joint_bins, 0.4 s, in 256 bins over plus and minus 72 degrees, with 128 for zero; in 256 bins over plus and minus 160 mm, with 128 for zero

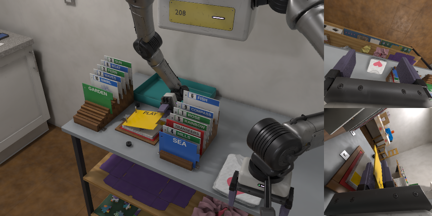R joints -30 14 -75 42 -106 -105 82, -73 -198 84, 99 -12 -10, 6 -30 95, 18. L joints 50 45 -56 95 63 -95 41, 536 289 386, 0 0 -100, 0 -100 0, 94. Torso joints 653. Base. Camera 1016 275 943, -75 -33 -57, -40 92 0

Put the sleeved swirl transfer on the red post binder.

124 138 126 155 126 131 111 49 128 128 128 128 128 128 128 255 128 128 128 128
